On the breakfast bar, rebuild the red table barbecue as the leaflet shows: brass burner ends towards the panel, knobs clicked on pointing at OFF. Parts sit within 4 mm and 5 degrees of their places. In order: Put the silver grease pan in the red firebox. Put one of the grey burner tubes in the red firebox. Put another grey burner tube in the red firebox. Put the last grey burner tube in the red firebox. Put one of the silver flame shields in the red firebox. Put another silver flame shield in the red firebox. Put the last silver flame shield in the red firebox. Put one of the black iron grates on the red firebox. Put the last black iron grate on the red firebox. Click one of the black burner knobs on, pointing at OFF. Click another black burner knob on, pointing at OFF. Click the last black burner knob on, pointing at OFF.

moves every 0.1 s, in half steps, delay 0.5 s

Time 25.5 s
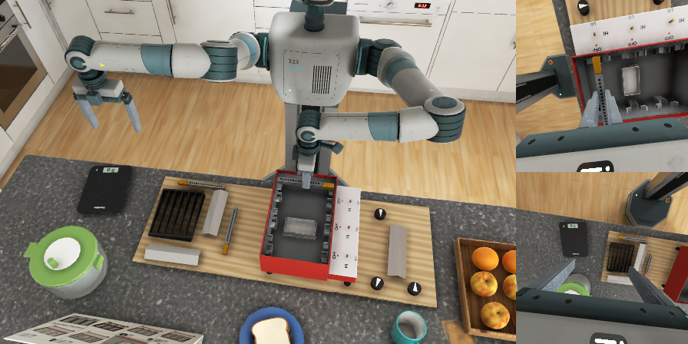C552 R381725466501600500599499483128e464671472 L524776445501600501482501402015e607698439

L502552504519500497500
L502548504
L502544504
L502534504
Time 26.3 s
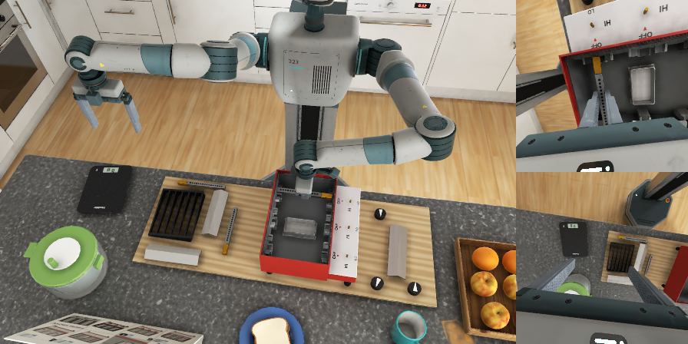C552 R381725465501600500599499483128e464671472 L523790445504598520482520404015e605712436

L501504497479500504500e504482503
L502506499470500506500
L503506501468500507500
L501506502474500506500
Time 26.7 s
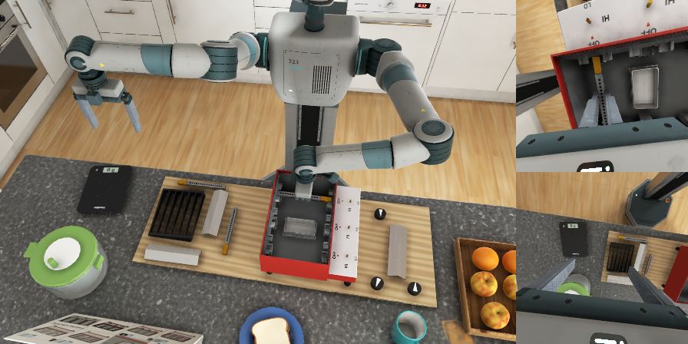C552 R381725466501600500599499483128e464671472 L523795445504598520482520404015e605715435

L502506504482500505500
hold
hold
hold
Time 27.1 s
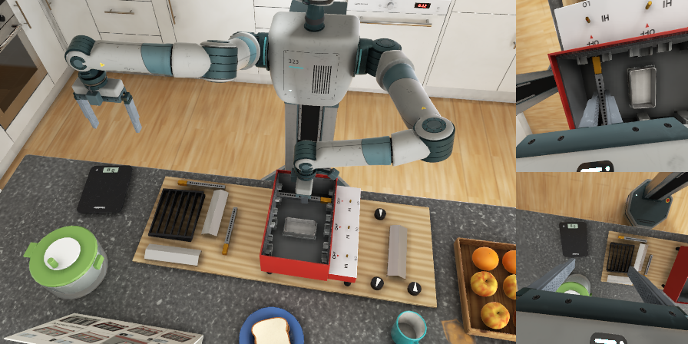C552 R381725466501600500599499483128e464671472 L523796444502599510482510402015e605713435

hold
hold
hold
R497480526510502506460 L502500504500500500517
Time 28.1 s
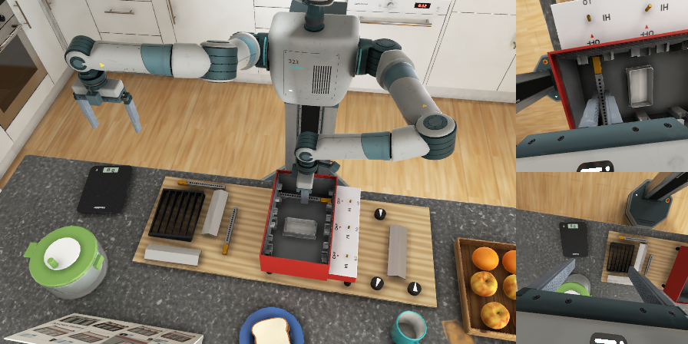C552 R380725466500600501599500483126e464671472 L523797445500600500482500402027e606711436

R543368617542524526500e538504496 L586408457
R557370613541526524500e538506496 L602424449
R568370609539530525500e538510495 L612438442
R580376605539534523500e537514493 L619454438
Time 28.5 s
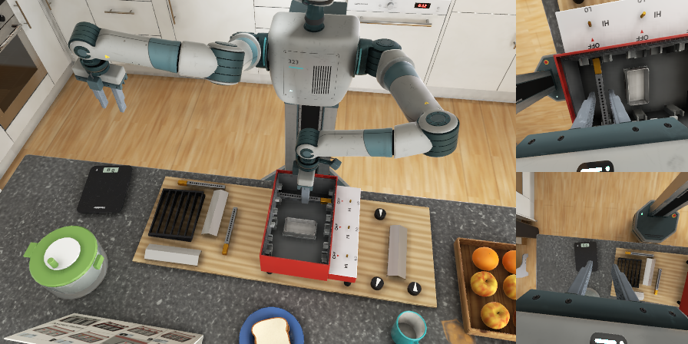C552 R379713480488597520596516479046e469671471 L524791444500600500482500402032e607707437

R590382603536538522500e535514494 L624466435
R600390602530542520500 L626478434
R609398602527546518500 L626486434e592514541
R620408601524552517500 L626494434e585518540
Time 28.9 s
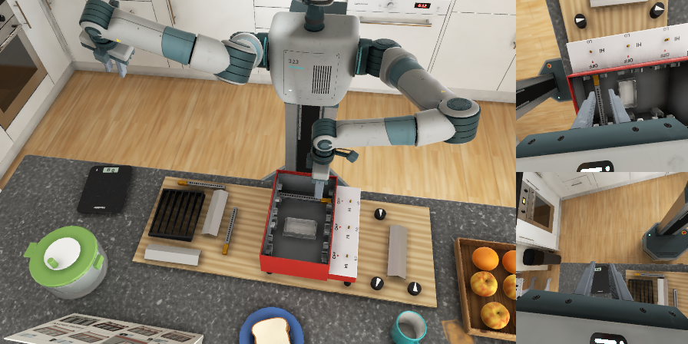C552 R384693498478588543590535473032e475671471 L535777438500600500482500402032e620700441

R628420599521556514500e502522486 L626498434e579518541
R634434598516562514500e478536478 L626502434
R642450594509566513500e455542473 L624506435
R647472592503570510500 L619510438
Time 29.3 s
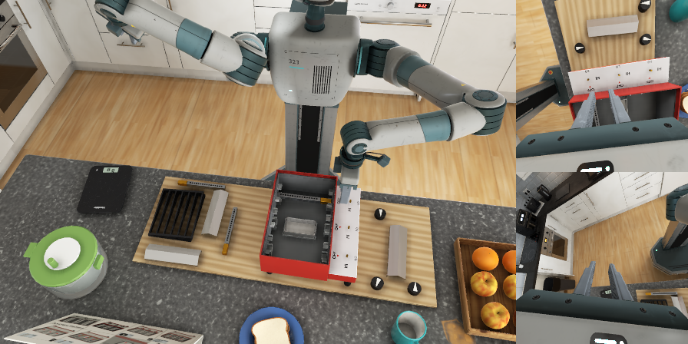C552 R397675514478575562578552466032e482672471 L554771428500600500482500402032e637700447

R652492589497574508500e432534480 L610512442
R653516582490584507500 L593512453
R651538569481592507500 L573510463
R641558550475596508500 L546506477
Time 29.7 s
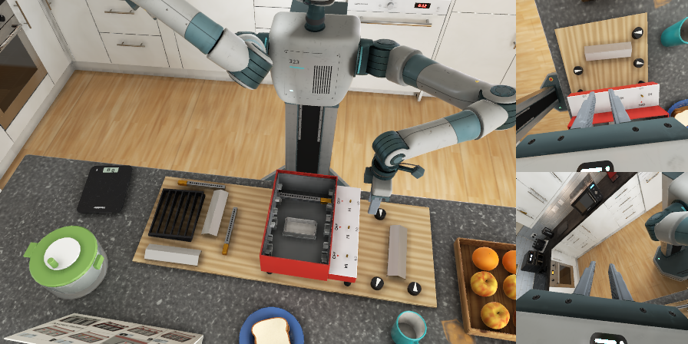C552 R416662529491566575562563452032e483674469 L574770417500600500482500402032e650703454

R630574531473596509500e419500507
R615588510471592510500e424502509
R600596490471590513500e427504510
R582604468470588515500
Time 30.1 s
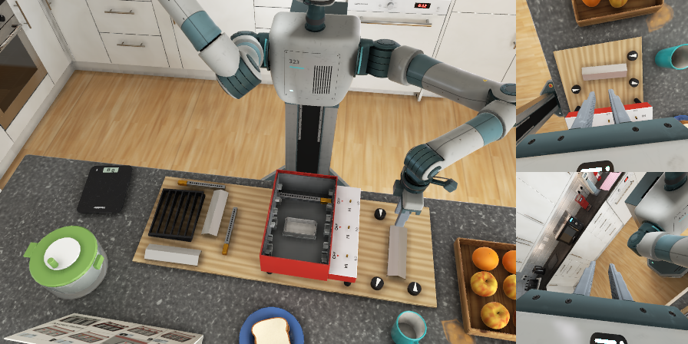C552 R439658542515566573536565433032e475679467 L591772407500600501482500402032e659707459

R565606452471588517500e378534512
R543602438475580517500e325560525
R523594430479572517500e289578543
R506588423486564516500e284586564
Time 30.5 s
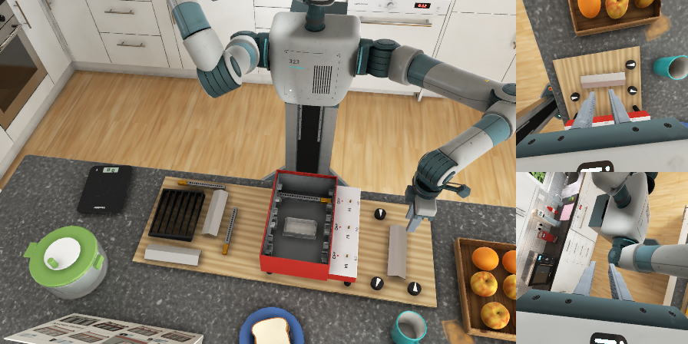C552 R460668549542576549495556417032e463678468 L597773404500600500482500402032e661708460

R495582415490560516500e287590585
R488578405495558516500e304588601
R485572394500558513500e326586608
R482564375506556513500e354582605
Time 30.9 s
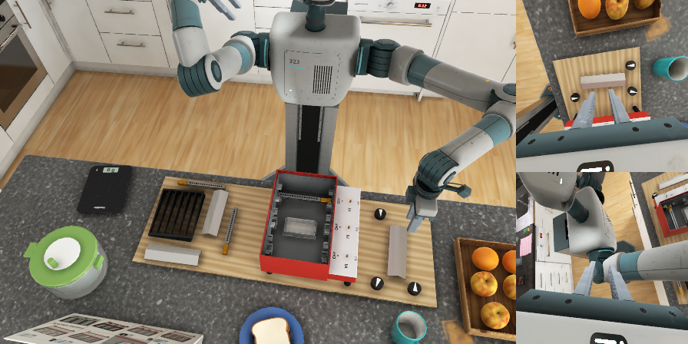C552 R473684542550585515453541422032e447681470 L598774404500600500482500402032e661708460

R483554359512552510500e388574588
R485548346515544508500e422564564
R490544342516538505500e452548542
R494544342516532505500e460528540
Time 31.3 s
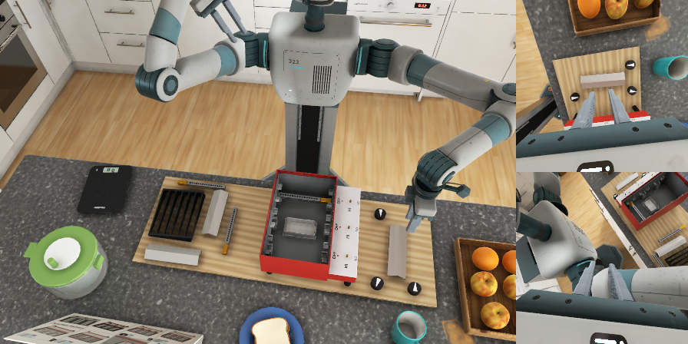C552 R474696530543590494426531440032e415693481 L597773404500600500482500402032e661708460

R497550343514528506500e468508539
R497558347514528506500e473488540
R492566350513526509500e485472532
R489574353512526510500e493462526
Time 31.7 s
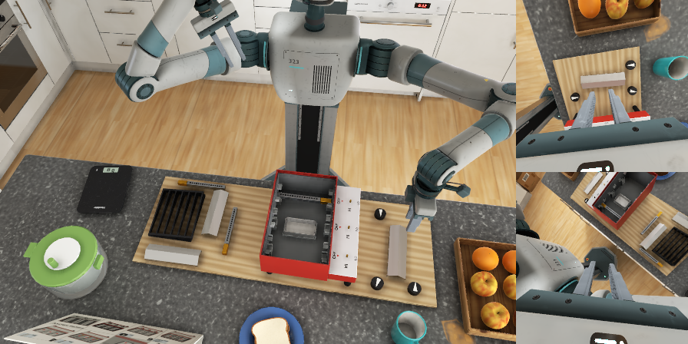C552 R472705509535593488411529464032e396704495 L597773404500600500482500402032e661708460

R484584358509526513500e506472504
R483592363508526516500e517480485
R479600369507524519500e526494467
R476608376507522519500e529512456
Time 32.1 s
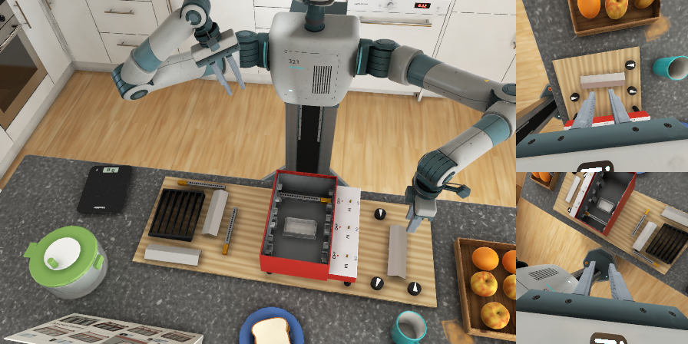C552 R471712485530595493406528482032e391706500 L597774404500600500482500402032e661708460

R473616384505518518500e531528451
R470624392504518521500
R467630403502516521500
R467636412502514521500
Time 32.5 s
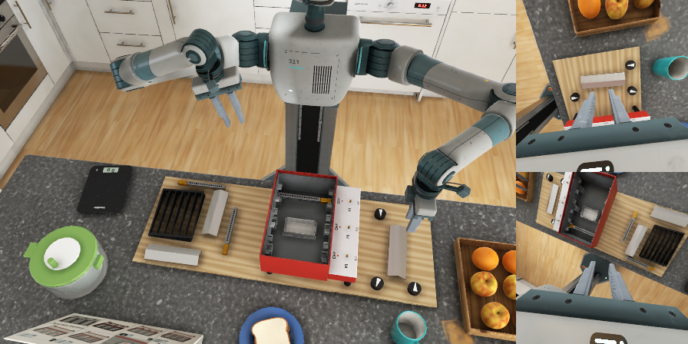C552 R470724463523597497403523497032e391701502 L597774404500600500482500402032e661708460

R466642423501512520500
R468648436500510518500
R471654452498508514500
R479660468498504510500
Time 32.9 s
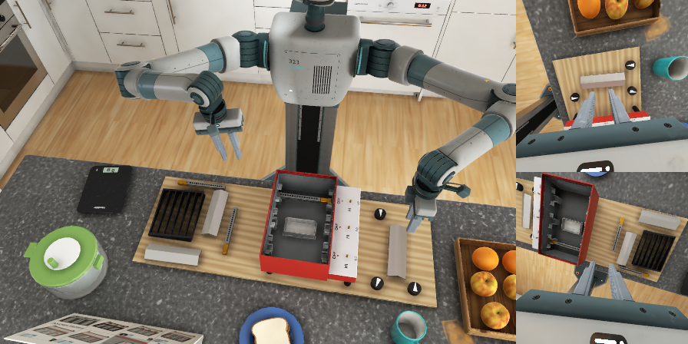C552 R466742444513599500401513508032e396704495 L597774404500600500482500402032e661708460

R487660484e502576490
R496654497498500501500
R502640508
R505616515498500496500
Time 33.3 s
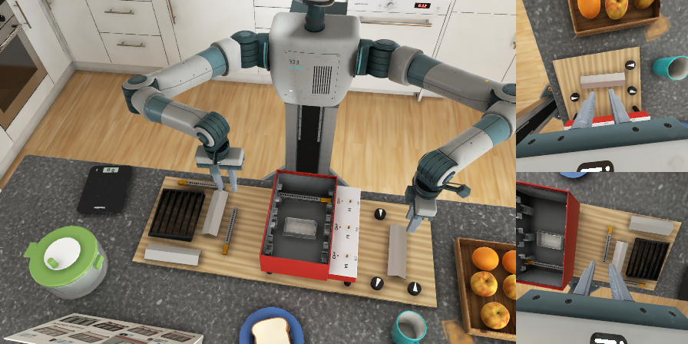C552 R461763430503600501401502515032e400713488 L597774404500600500482500402032e661708461

R506586517
R506552513
R504526509499498498500
R502508504
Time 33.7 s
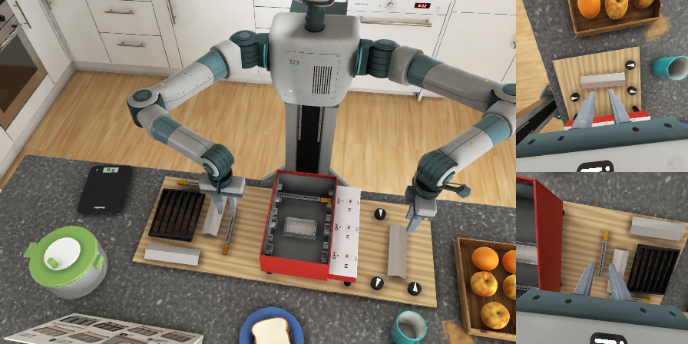C552 R459788426498600501401498517032e400724486 L597774404500600500482500402032e661708461

hold
hold
hold
hold
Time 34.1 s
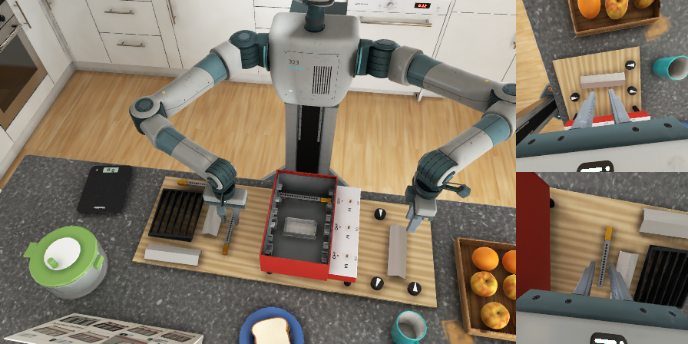C552 R460804428500600501401499517032e399733487 L597773404500600500482500402032e661708461

hold
R497496504 L497498504
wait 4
R496512500
R489528496500502500500
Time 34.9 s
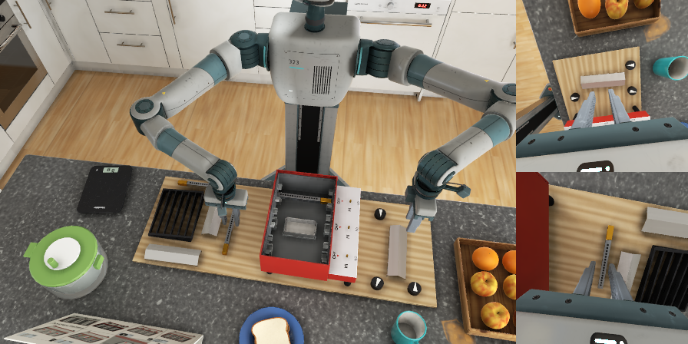C552 R460805428500600500401500516032e399733487 L597774404500600500482500402032e661708461

R488546495
R489556496
R495554498
R496546502
R499530503
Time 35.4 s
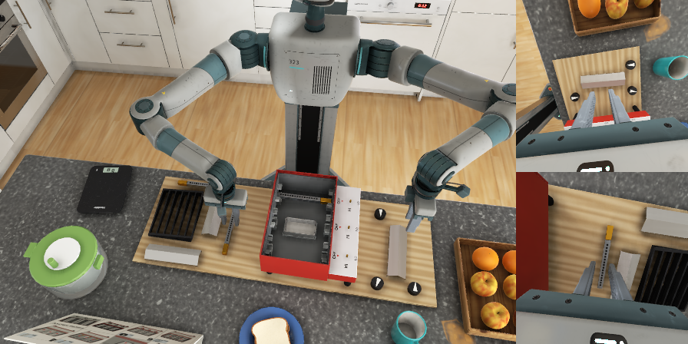C552 R459805428500600500401500516032e399733487 L597774404500600500482500402032e661708460

hold
hold
hold
hold
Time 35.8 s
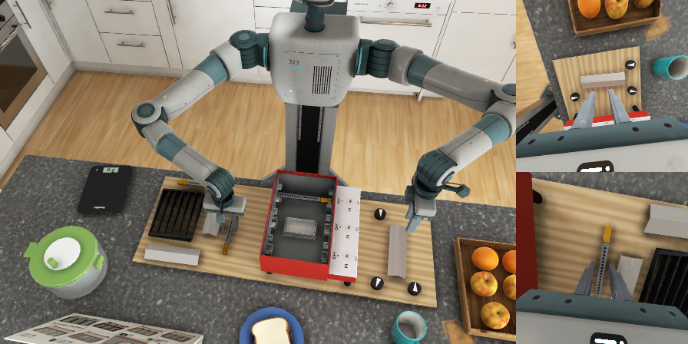C552 R458814427500600501401500517032e399737488 L597774404500600500482500402032e661708460

R499498503500500500468
hold
hold
hold
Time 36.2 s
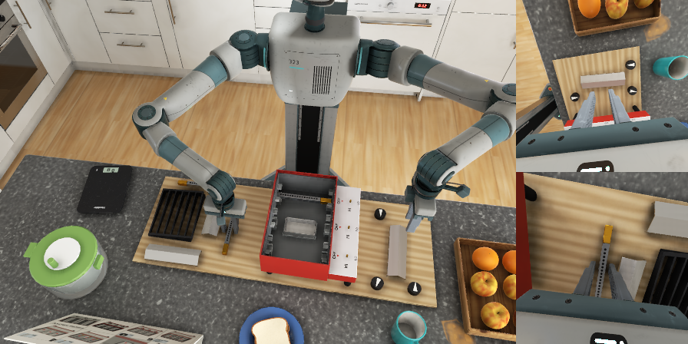C552 R458817427500600500401500517032e399740488 L597774404500600500482500402032e661708460

hold
hold
R501474502
R502446499
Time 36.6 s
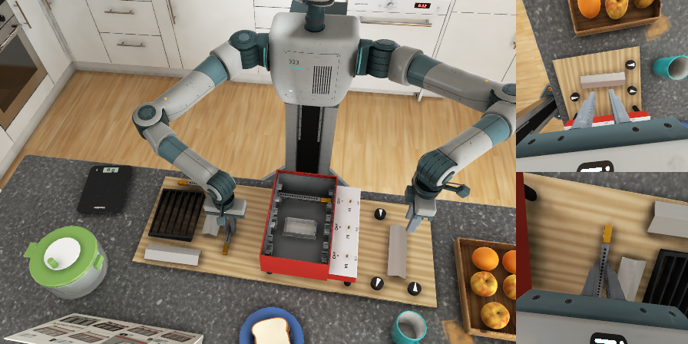C552 R458817427500600500401500517015e399740488 L597774404500600500482500402032e661708460

R505412497500498500500
R511388495500494500500
R519370493500474500500e513432482
R528364488500454500500e525426474
R539366480500434500500
R551370472500424500500 L499498503
R567380464500418500500
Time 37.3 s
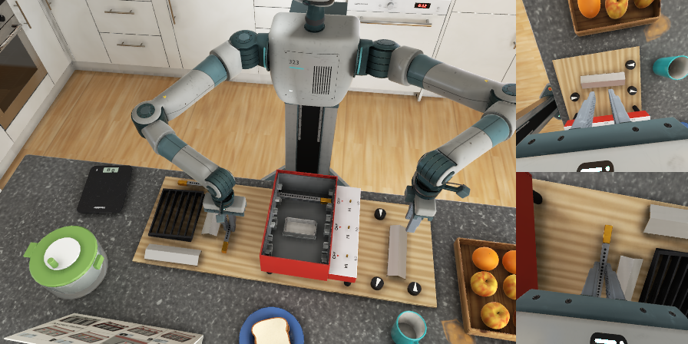C552 R458811427500600500401500517015e399737487 L597774404500600500482500402032e661708460

R580392458500416500500
R596412450500414500500
R606430444500414500500
R615452440500414500500
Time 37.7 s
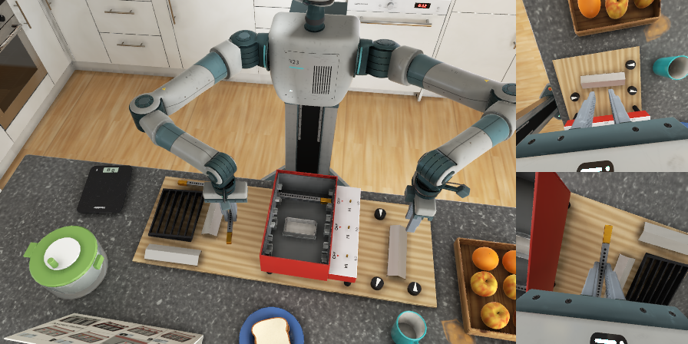C552 R462791425500600500400500498015e401726485 L597774404500600500482500402032e661708460

R621468437497414499500
R622490436497414499500
R621506434497414499500
R614520438497420499500
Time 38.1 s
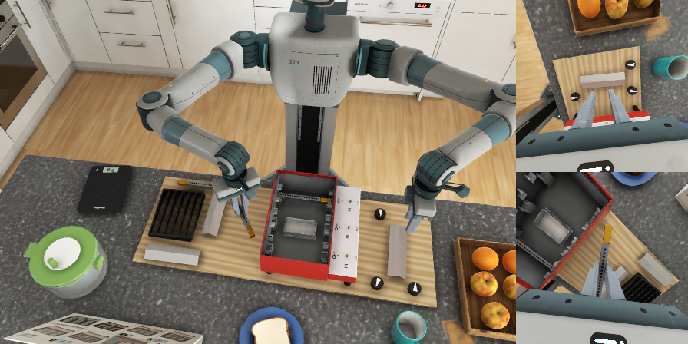C552 R473774418500600501411500455015e412717476 L597773404500600500482500402032e661708460

R606530444497428499500
R585536455497448499500
R563536469497468499500
R536526482
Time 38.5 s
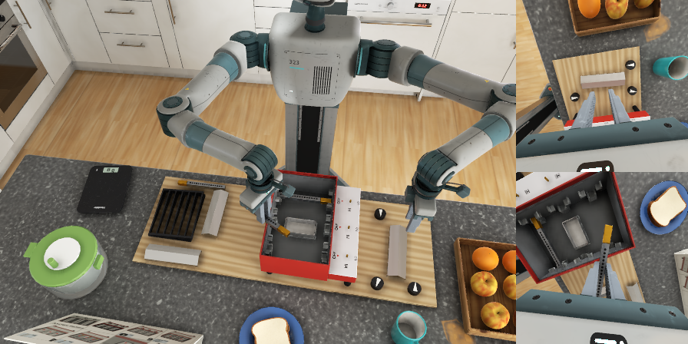C552 R491768408499600501440500420015e430714466 L597774404500600500482500402032e661708460

hold
hold
R501500502
hold
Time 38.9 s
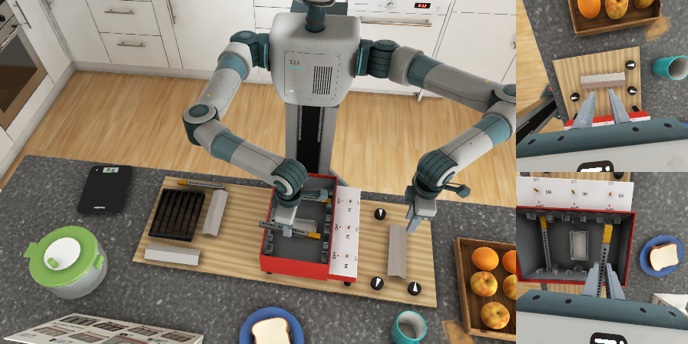C552 R508772399499600501476501403015e449716459 L597774404500600500482500402032e661708460

hold
hold
hold
hold
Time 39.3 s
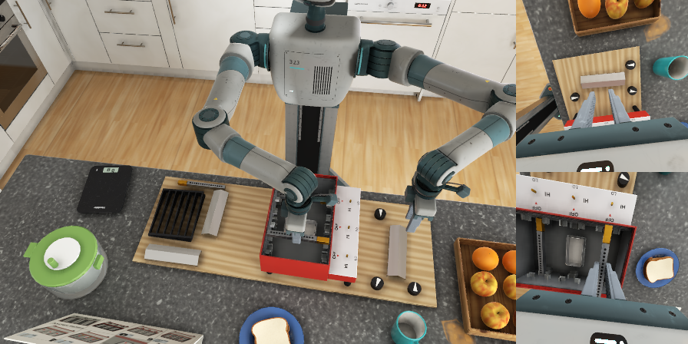C552 R513775396500600500482500402015e454718458 L597774404500600500482500402032e661708460

hold
hold
R496496504
hold
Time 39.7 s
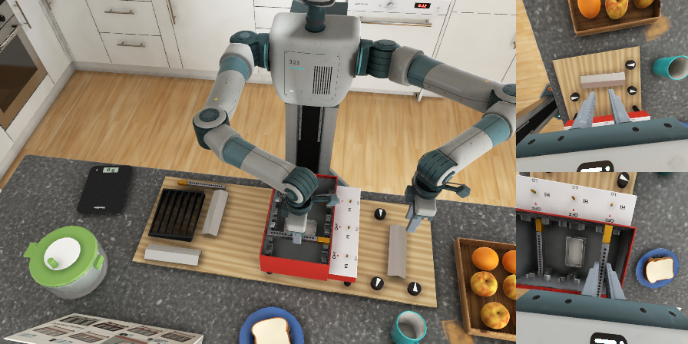C552 R513776396500600500482500402015e454718457 L597774404500600500482500402032e661708460

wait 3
R496506500498498501500
R494516496494498501500
R494530496487498502500
R496538500481500503500
R496544502478500505500
R499546503477500503500
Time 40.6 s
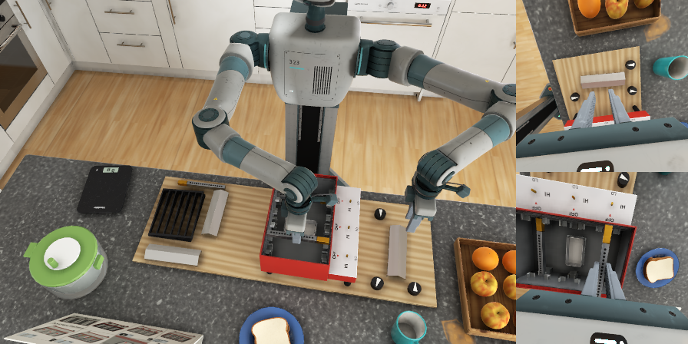C552 R513775396500600500482500402015e454718457 L597774404500600500482500402032e661708460

R499548503479500502500
R499548503481500503500
R499544503487500502500
R499540503
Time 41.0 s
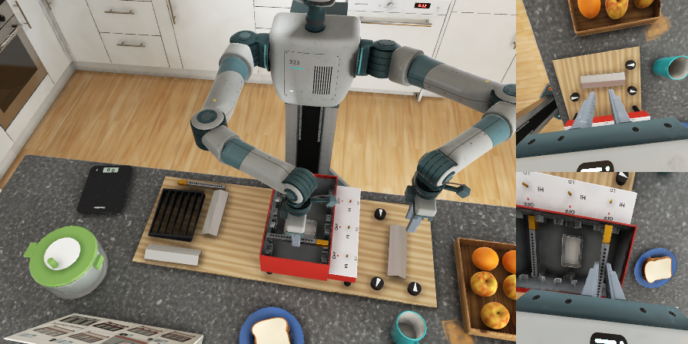C552 R512779395499600495483495402015e452720458 L597774404500600500482500402032e661708460

R497532504
R497526504
R497516508
R499508512
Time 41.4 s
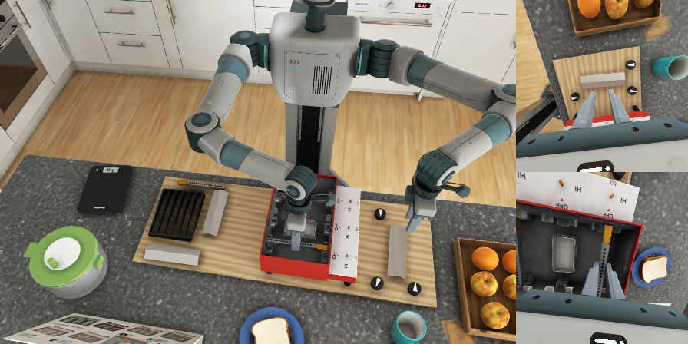C552 R512787395497598483483483403015e447723459 L597774404500600500482500402032e661708460

R501504511510500497500
R500504509521500496500
R500508504529500495500
R500512504531502495500
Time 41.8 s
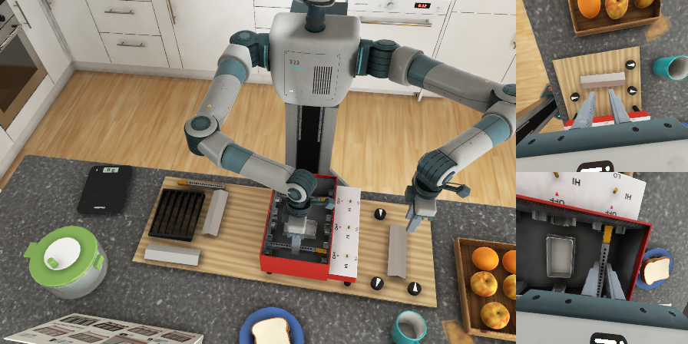C552 R512793395496598480483480404015e446727459 L597774404500600500482500402032e661708460

R499512503527502495500
R498512501
R498510501510502502500
hold
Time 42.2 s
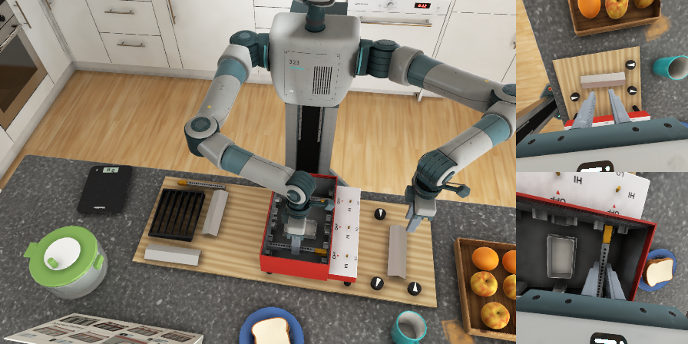C552 R512794396497599483483483403015e447728459 L597774404500600500482500402032e661708460

hold
hold
hold
R496488502
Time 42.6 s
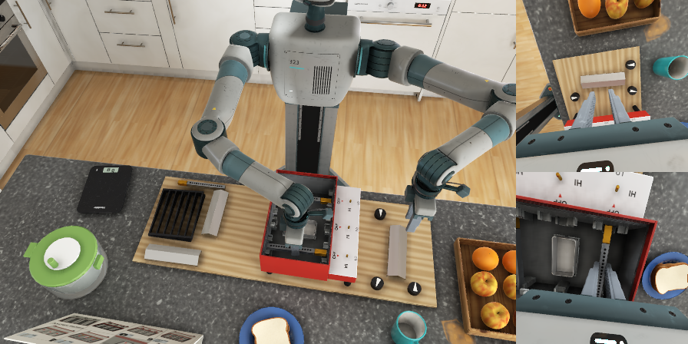C552 R512795396501600498483498401015e451729458 L597773404500600500482500402032e661708460

R496472502
R498458501
R499452503500500500500
R498464505
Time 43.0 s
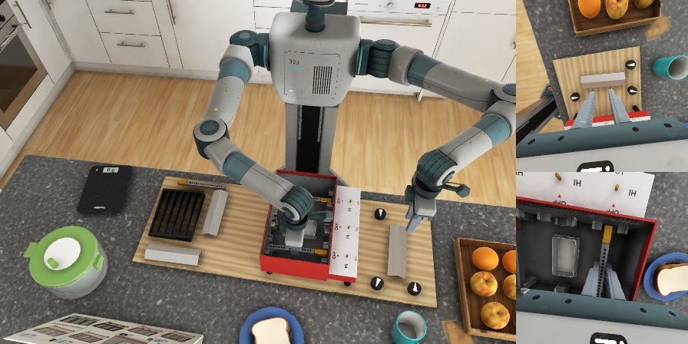C552 R513796396501600500483500401015e453730457 L597773404500600500482500402032e661708460

hold
hold
hold
R499496503
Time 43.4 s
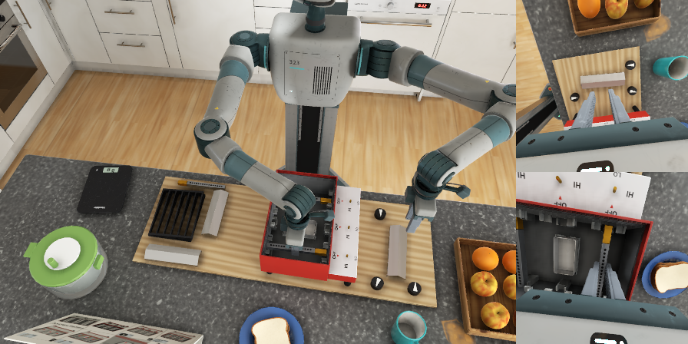C552 R513792395499600500482500402015e453728457 L597774404500600500482500402032e661708460

R499496503
hold
hold
hold
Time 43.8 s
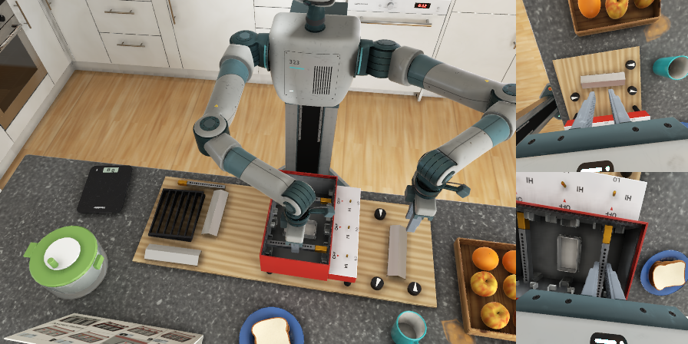C552 R512789396500600500483500402015e453725457 L597773404500600500482500402032e661708460

hold
R497506499487500506500
R498516496475502513500
R499522498466502513500
R501524502467502510500
R501522502476500505500
R500522504
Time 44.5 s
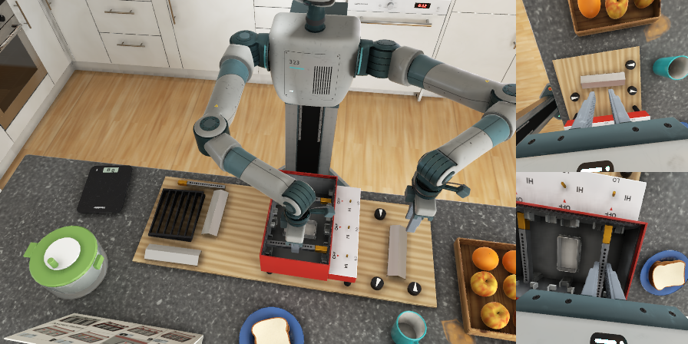C552 R512789395500600500483500402015e454725457 L597774404500600500482500402032e661708460

R499516507
R498510510500500500500
R499504512510500497500
R500506509520500495500
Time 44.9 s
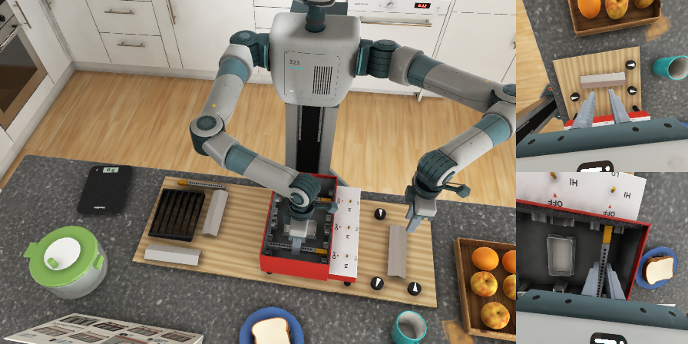C552 R513792395493598484482483403015e450725458 L597774404500600500482500402032e661708460

R498508505529500495500
R500510504532500493500
R499508503527500495500
R500506500518500495500
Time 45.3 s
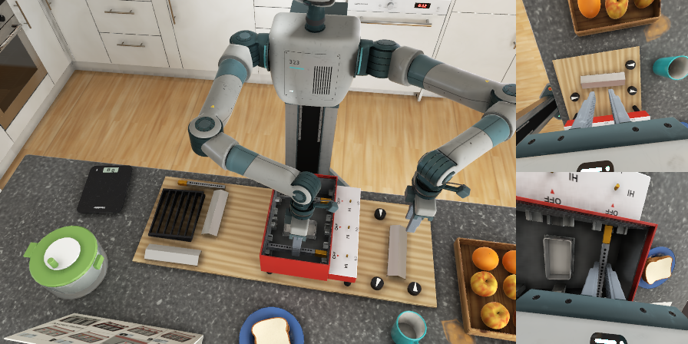C552 R513795395492598481482479404015e449726458 L597774404500600500482500402032e661708460

hold
R498500501504500498500
hold
hold
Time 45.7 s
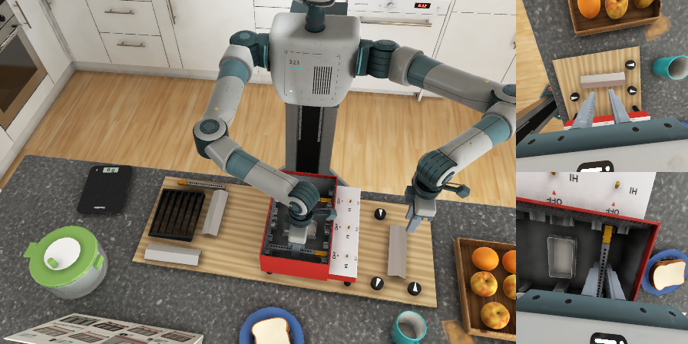C552 R513796395495600495482494402015e453728457 L597774404500600500482500402032e661708460

hold
R499498503
hold
hold
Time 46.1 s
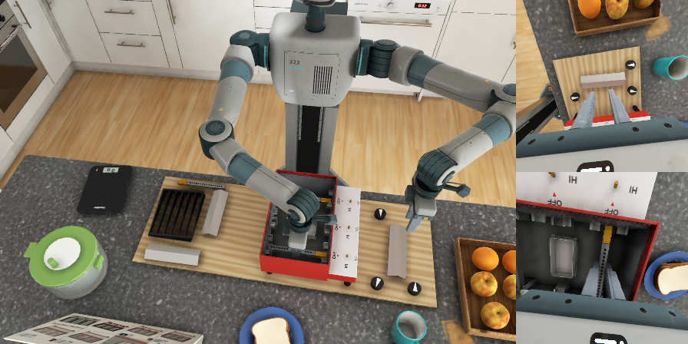C552 R513797395496600501482500402015e457729457 L597773404500600500482500402032e661708460

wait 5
R497498504500500500517
hold
hold
hold
hold
R497482504
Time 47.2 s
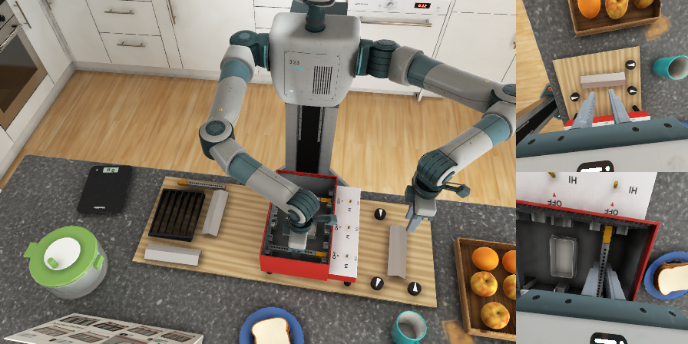C552 R513797395496600501482500402015e457729456 L597774404500600500482500402032e661708460

R494458505
R485428514
R470404529
R451398549499500498500
R431402568
R415420585
